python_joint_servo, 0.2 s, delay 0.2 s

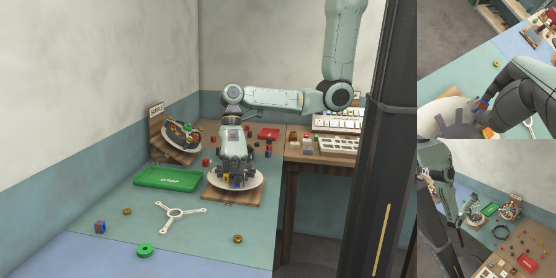R joints -19 -8 105 28 -94 -83, 346 183 97, 4 -15 -99, -25 95 -16, 8, tips 20 37 148, 21 73 150, 8 54 76, -14 52 67. Torso joints 835. Base. Camera 204 1029 512, 26 -91 -32, -96 -27 0
arm.servo_j([-0.332, -0.140, 1.828, 0.486, -1.637, -1.454])
arm.gripper.move(0.008)
arm.move_thumb(0.020, 0.037, 0.148)
arm.move_index(0.021, 0.073, 0.150)
arm.move_middle(0.008, 0.054, 0.076)
arm.move_ring(-0.014, 0.052, 0.067)
torso.move(0.835)
base.move(0.000, 0.000, 0.000)

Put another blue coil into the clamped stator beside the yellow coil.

arm.servo_j([-0.309, -0.139, 1.826, 0.487, -1.647, -1.474])
arm.gripper.move(0.000)
arm.move_thumb(0.021, 0.044, 0.147)
arm.move_index(0.022, 0.066, 0.148)
